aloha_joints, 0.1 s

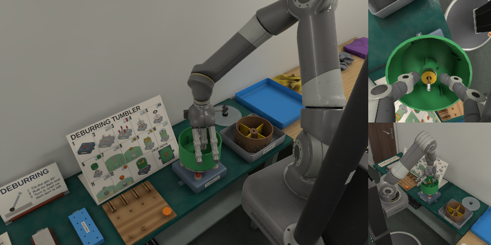R joints 32 36 50 124 -56 47 -124, 489 89 995, 0 0 -100, -94 33 0, 40, tips 0 -33 176, 30 125 157, 0 30 178, -30 122 159. Torso joints 867. Base. Camera -245 574 1812, 67 -38 -64, -49 -87 -1
[0.550, 0.624, 0.880, 2.156, -0.980, 0.826, -2.162, 0.26, 0.000, -0.033, 0.176, 0.030, 0.125, 0.157, 0.000, 0.030, 0.178, -0.030, 0.122, 0.159, 0.867, 0.000, 0.000, 0.000]

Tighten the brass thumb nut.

[0.584, 0.654, 0.927, 2.156, -1.038, 0.854, -2.344, 0.26, 0.000, -0.034, 0.175, 0.030, 0.125, 0.157, 0.000, 0.031, 0.178, -0.030, 0.125, 0.156, 0.867, 0.000, 0.000, 0.000]
